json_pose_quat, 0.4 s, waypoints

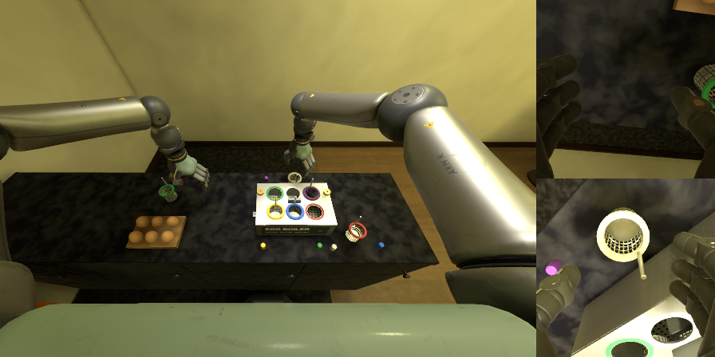R 664 -127 1020, 0 -1 -100, -60 -80 1, 78, tips 0 -49 145, 23 47 147, 0 47 147, -23 47 147. L 548 295 1049, -1 0 -100, -5 100 0, 79, tips 0 49 145, 23 -47 147, 0 -47 147, -23 -47 147. Base. Head 0 52. Camera 133 1 1612, 62 0 -79, 0 -100 0
{"right": {"position": [0.664, -0.127, 1.020], "rotation": [0.006, 0.948, -0.317, 0.001], "gripper": 0.078, "thumb": [0.000, -0.049, 0.145], "index": [0.023, 0.047, 0.147], "middle": [0.000, 0.047, 0.147], "ring": [-0.023, 0.047, 0.147]}, "left": {"position": [0.548, 0.295, 1.049], "rotation": [0.005, 0.024, -1.000, 0.001], "gripper": 0.079, "thumb": [0.000, 0.049, 0.145], "index": [0.023, -0.047, 0.147], "middle": [0.000, -0.047, 0.147], "ring": [-0.023, -0.047, 0.147]}, "base": [0.000, 0.000, 0.000], "head": [0.001, 0.900]}

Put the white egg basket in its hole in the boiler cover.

{"right": {"position": [0.664, -0.127, 1.019], "rotation": [0.005, 0.949, -0.315, 0.002]}, "left": {"position": [0.576, 0.391, 1.032], "rotation": [0.004, 0.353, -0.936, 0.002], "gripper": 0.078}, "head": [-0.001, 0.900]}
